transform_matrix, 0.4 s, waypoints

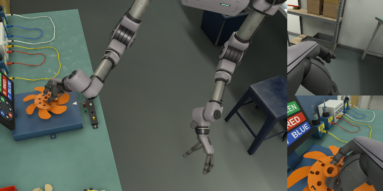R 484 -581 920, 44 -39 -81, -77 -63 -11, 13, tips 18 27 124, 22 65 125, 5 45 63, -12 43 55, -28 40 51. L 512 120 751, 63 -32 -71, -49 -87 -4, 96, tips 15 12 123, 26 -105 124, 5 -106 125, -16 -106 122, -40 -102 103. Base. Camera 1168 -57 1978, -61 -9 -78, -25 96 8
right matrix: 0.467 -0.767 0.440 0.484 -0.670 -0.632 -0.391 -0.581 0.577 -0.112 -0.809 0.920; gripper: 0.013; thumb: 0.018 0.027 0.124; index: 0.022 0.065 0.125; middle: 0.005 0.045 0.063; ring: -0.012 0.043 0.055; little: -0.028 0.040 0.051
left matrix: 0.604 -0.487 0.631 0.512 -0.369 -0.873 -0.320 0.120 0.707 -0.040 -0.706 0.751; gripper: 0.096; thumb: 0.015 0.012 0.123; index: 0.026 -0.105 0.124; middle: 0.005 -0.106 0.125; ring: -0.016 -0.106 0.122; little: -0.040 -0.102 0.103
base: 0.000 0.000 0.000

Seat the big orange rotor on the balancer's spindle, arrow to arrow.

right matrix: 0.472 -0.768 0.434 0.484 -0.675 -0.631 -0.382 -0.579 0.567 -0.113 -0.816 0.905; gripper: 0.000; thumb: 0.019 0.059 0.111; index: 0.019 0.035 0.111; ring: -0.012 0.042 0.056; little: -0.027 0.039 0.051
left matrix: 0.604 -0.487 0.631 0.512 -0.370 -0.873 -0.319 0.122 0.706 -0.041 -0.707 0.751
